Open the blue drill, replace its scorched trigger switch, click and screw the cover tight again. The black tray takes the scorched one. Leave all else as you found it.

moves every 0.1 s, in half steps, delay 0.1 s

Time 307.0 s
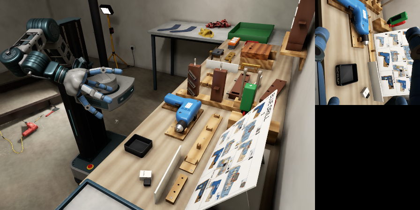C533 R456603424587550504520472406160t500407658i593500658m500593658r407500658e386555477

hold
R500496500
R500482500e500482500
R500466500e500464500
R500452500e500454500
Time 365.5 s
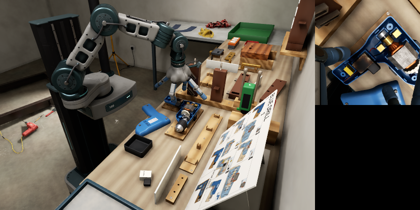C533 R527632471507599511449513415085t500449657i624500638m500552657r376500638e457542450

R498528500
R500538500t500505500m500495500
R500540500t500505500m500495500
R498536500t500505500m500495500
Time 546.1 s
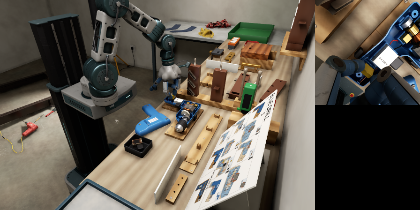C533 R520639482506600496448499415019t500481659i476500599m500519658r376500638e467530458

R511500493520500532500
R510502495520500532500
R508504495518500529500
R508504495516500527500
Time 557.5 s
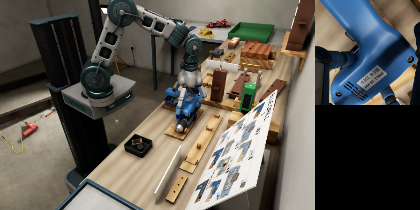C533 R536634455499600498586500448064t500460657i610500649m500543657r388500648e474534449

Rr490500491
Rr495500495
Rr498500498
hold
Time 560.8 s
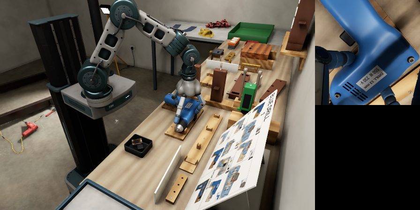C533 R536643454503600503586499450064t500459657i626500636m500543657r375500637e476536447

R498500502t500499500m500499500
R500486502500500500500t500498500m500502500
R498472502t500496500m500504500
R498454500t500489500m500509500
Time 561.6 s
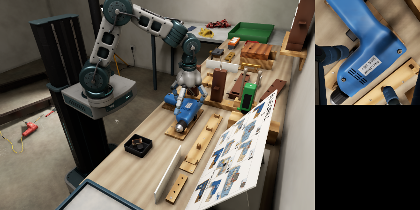C533 R536628455503600503587499450094t500444657i625500637m500557657r375500637e468531447

R500408500
R500420500
R500440498
R500468498
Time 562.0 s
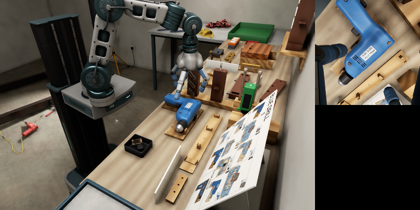C533 R536612455503600503587499450096t500442658i624500638m500557657r376500638e464529447

hold
hold
hold
hold
B501500500
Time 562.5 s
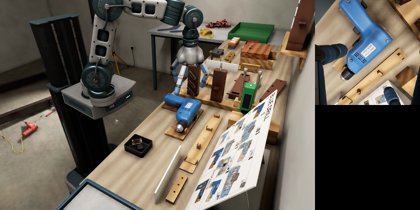C533 R536608454502600503586499450096t500442658i624500638m500557657r376500638e464529447

B510500500
B525500500
B538500500
B542500500
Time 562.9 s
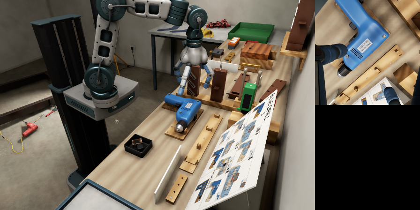C533 R543608449502600503586499450096t500442658i624500638m500557657r376500638e471529441

B536500500
B523500500
hold
hold
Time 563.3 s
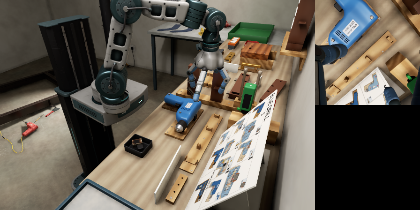C533 R552608442502600503586500450096t500442658i624500638m500557657r376500638e480529434

hold
hold
hold
hold
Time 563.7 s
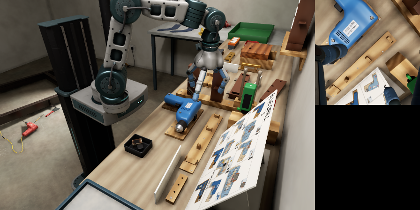C533 R552608442502600503586500450096t500442658i624500638m500557657r376500638e480529434

R514490505495500488500
R529480510492500473500
R537474515487500465500
R539472515485500461500
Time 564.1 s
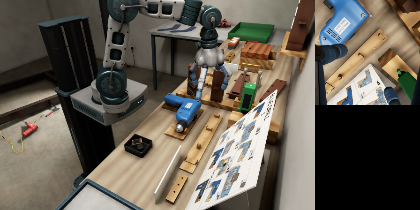C533 R557604444517598498585484450096t500442658i624500638m500557657r376500638e475527436

R539472513487500461500
R533476510488500467500
R520486505492500479500
hold
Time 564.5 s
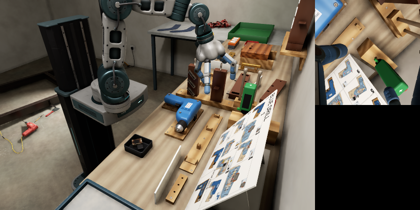C533 R564600445539592490579461453096t500442658i624500638m500557657r376500638e471526437

hold
R500498500
hold
Rt500498500i498500501m500502500r501500501
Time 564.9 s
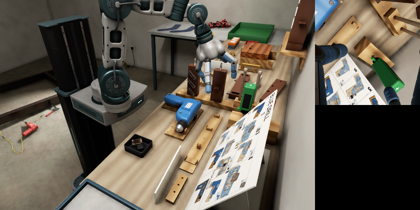C533 R564599446539591489579460453096t500442658i624500638m500557657r376500638e470526437

Rt500490502i491500507m500511502r508500507
Rt500477502i481500514m500524503r519500514
Rt500470500i475500516m500531500r526500517
Rt500475498i477500513m500526498r523500513
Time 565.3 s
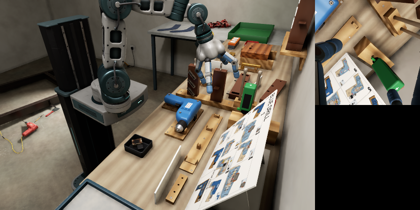C533 R564599446539591489579460453139t500420660i608500650m500578660r392500650e470526437

Rr515500507
Ri493500503
hold
hold
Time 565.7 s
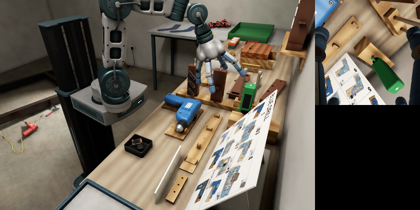C533 R564599446539591489579460453160t500406658i594500657m500593658r406500657e470526437

R490524501512498505500
R480550503523496510500
R474568502531494514500
R472578504537494517500
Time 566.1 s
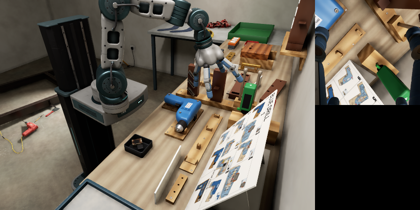C533 R561608446534594502582471450160t500406658i594500657m500594657r407500657e470527434

R477584506541494517500
R483582507541494517500
R494574506537494515500
R502562504529494512500
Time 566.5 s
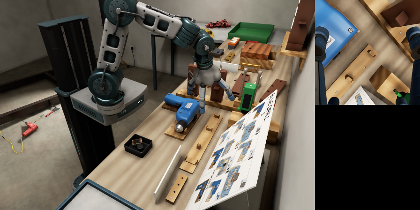C533 R557623449524594526586492449160t500406658i594500657m500594657r407500657e477529430

R508538499518498507500
R515514493
R519502489
R519500489
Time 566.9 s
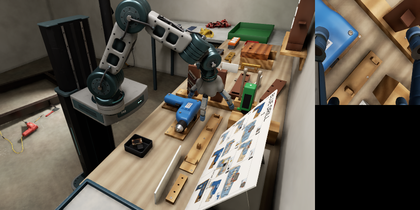C533 R560629448519591536586502450160t500406658i594500657m500594657r407500657e487534425

R519500489500500498500
R519500489
R519500489
R517500489
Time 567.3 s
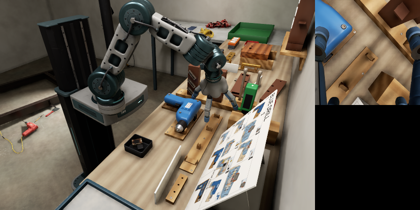C533 R563629446520591536587501450160t500406658i594500657m500591658r407500657e489535425

R511500493
R504500498m500502499
hold
Rm500503499
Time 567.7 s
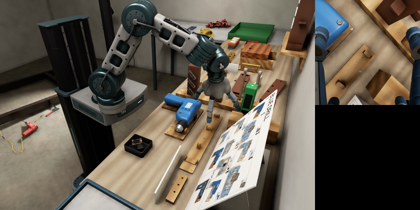C533 R565629445520591536586501450160t500406658i594500657m500591658r407500657e491536424

hold
R492500503t500512500i487500500m500490499r512500500
R479500510m500490499
R473480516496498500500t500510499i489500500m500490499r511500500
R477446516492498499500t500510499i489500499m500490499r511500499
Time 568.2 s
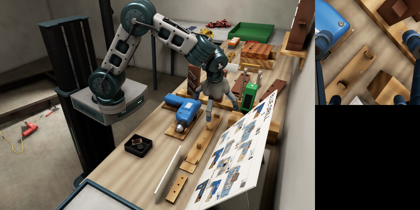C533 R562629446520591536587501450147t500417658i583500658m500583658r417500658e487534425

R487414511486500499500t500511500i488500500m500489500r511500500
R498396506482500501500t500511500i488500500m500488500r511500500
R514392495478500500500t500512500i488500500m500488500r512500500
R535396485476500500500t500511500i488500500m500488500r512500500
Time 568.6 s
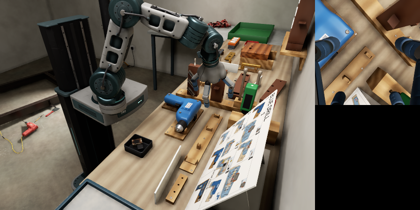C533 R561611448521594526587495451122t500430658i570500658m500570658r429500658e479529430

R554410474474502502500t500511500i488500500m500488500r512500500
R575428463474504504500t500512500i488500500m500488500r512500500e571518517
R592454455477504506500t500512500i489500500m500488500r512500500
R600480447479504506500t500505499i491500499m500491499r509500499
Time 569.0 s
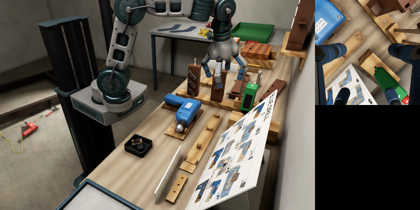C533 R570595442520597511586488451096t500443658i557500658m500558658r442500658e486530433

R596498451483504507500t500520495i469500492m500469492r531500492
R579506462485504507500t500507499i490500499m500490499r510500499
R552508472490502505500t500498501i505500501m500504501r496500501
R523508488
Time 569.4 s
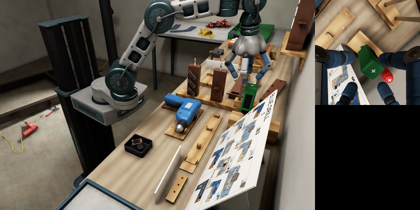C533 R590592432513599498586487450059t500459656i536500655m500537655r463500655e512539439

hold
hold
hold
hold
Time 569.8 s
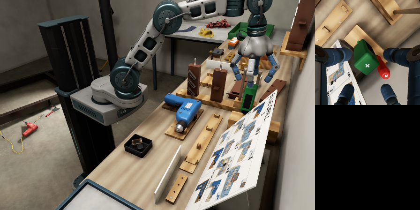C533 R592593431513599497586487450079t500451657i549500657m500549657r451500657e513539440

hold
R502512500500502500500t500505500i495500500m500495500r505500500
R502524500502502502500
R502538498502502506500t500505500
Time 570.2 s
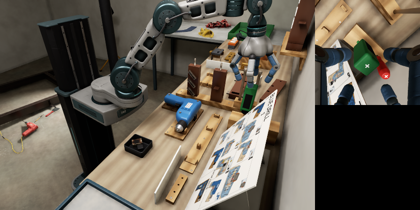C533 R592595431513599496586487450075t500453657i547500657m500547657r453500657e513540440

R502544498503502510500t500505500i495500500m500495500r505500500
R504550500503502510500t500505500i495500500m500495500
R502552498503502510500t500505500r504500500
R500548498503500508500t500505500i496500500m500496500r504500500
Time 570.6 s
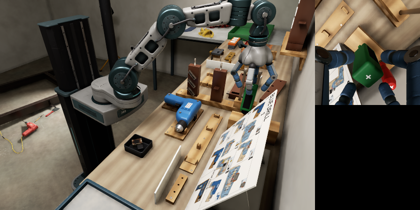C533 R592605430506600498585494448063t500460657i542500657m500541657r458500657e517545438

R500542500501500508500t500505500i496500500m500496500r504500500
R500532500502500506500t500505500i496500500m500496500r504500500
R500522500502500504500t500505500i496500500m500496500r504500500
R500510500t500505500i496500500m500496500r504500500
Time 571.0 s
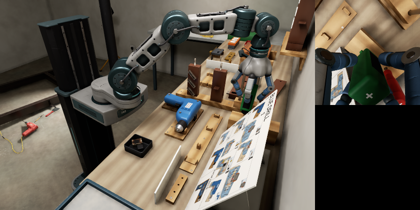C533 R592613431501600500585499448052t500466657i537500657m500537657r463500657e520548437

Rt500505500i496500500m500496500r504500500
Rt500505500i496500500m500496500r504500500
R500500500t500505500i496500500m500496500r504500500
Rt500502500i496500500m500496500r504500500
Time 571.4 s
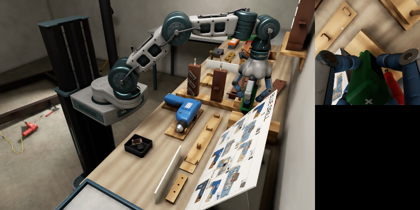C533 R592613431500600500586500448042t500472658i533500657m500532657r467500657e520548437

Rt500499499i496500500m500496500r504500500
Ri496500500m500501500r504500500
R500498500i496500500r499500500
R500480500t500507498i490500496m500489496r510500496
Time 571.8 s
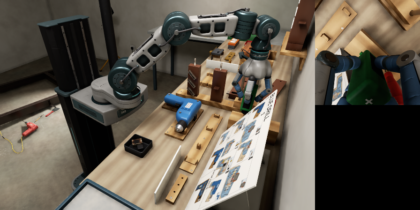C533 R592613431500600500586500448041t500471657i529500657m500531657r470500658e520548437

R498460500500500498500t500523489i467500481m500464481r534500481
R482436505497500488500t500535478i451500461m500449462r552500461
R467422508495500480500t500538474i448500454m500446454r554500454
R469412508495500484500
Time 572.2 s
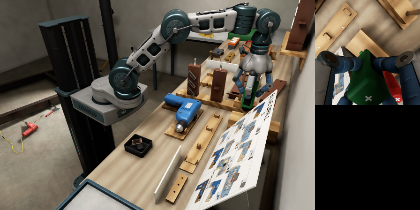C533 R590604431506600499585494448035t500474656i526500656m500528657r472500657e512541438

R484420505
R481442507500500498500i449500455
R457462511500500498500
R409478513500500502500
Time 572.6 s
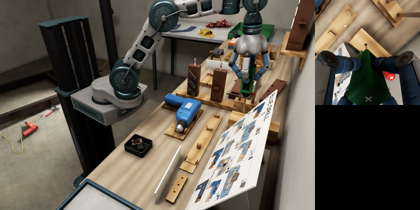C533 R585590433512599497585488448034t500474655i526500656m500528657r472500657e505535440

R374488525502500506500
R355496529501500508500
R348496527503500510500
R349498529503500512500
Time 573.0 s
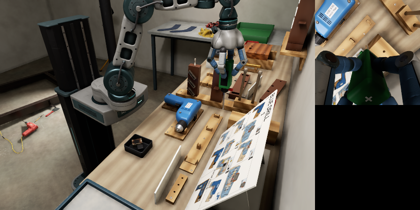C533 R559589437509600497585491448034t500474655i526500656m500528657r472500657e478527437

R353500529503500512500
R372500525503498510500
R398500519503500508500
R443504512
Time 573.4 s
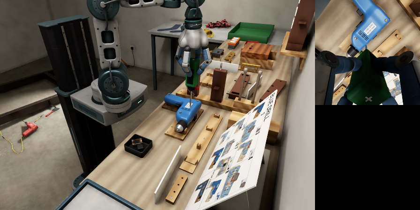C533 R531589443503600499586497448034t500474655i526500656m500528657r472500657e456525433

R479506506502500504500
hold
hold
hold
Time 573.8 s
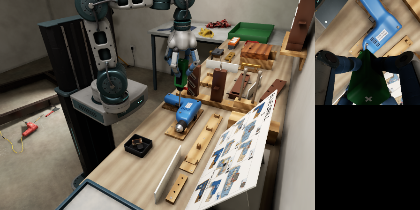C533 R526590444501600500586499448034t500474655i526500656m500528657r472500657e454526432

hold
R502502502498500498500
R500504502496500496500
R498502502496500496500
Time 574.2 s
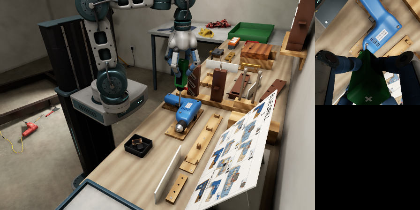C533 R526590444501600500586499448034t500474655i526500656m500528657r472500657e454526432

hold
hold
hold
hold
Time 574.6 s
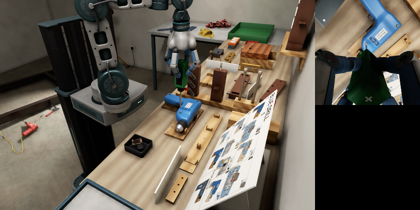C533 R526591444503600498585496448034t500474655i526500656m500528657r472500657e453526432

R500506500
R500514502
R500520502
R500522500
R500522500
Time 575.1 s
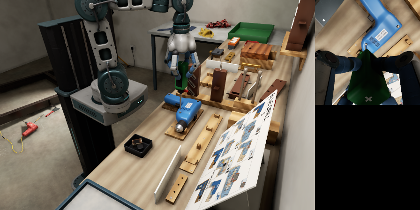C533 R526594444503600498585496448034t500474655i526500656m500528657r472500657e454526432

R500522500
R500518500
R498520500
R500518498
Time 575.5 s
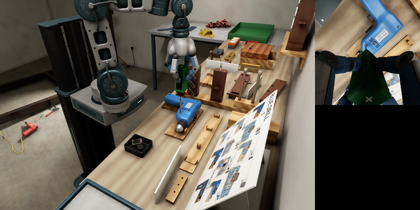C533 R526597444504600498585496448034t500474655i526500656m500528656r472500656e454525432

hold
R500514498
hold
hold
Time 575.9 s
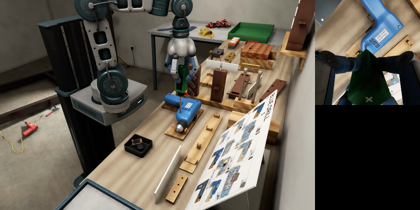C533 R526597444504600498586496449034t500475655i526500656m500528656r472500656e454526432

R500516500
hold
hold
hold
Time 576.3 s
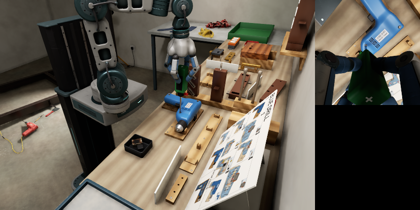C533 R526597444504600498586496449034t500475655i526500656m500528656r472500656e454526432

hold
hold
hold
R498514500
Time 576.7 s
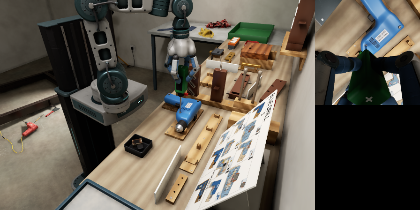C533 R526597444504600498586496449034t500475655i526500656m500528656r472500656e454526432

hold
R500516500
hold
hold
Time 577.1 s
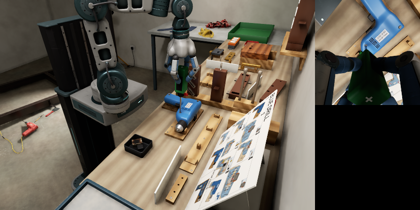C533 R526598444504600498586496449034t500475655i526500656m500528656r472500656e454526432

hold
hold
R498516500500504500500
hold
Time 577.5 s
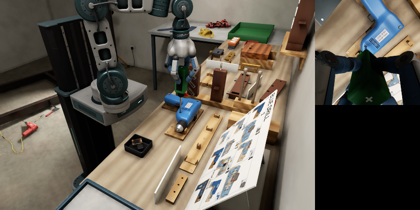C533 R526598444504600498586496449034t500475655i526500656m500528656r472500656e454526432

hold
hold
R500516500500504502500
hold
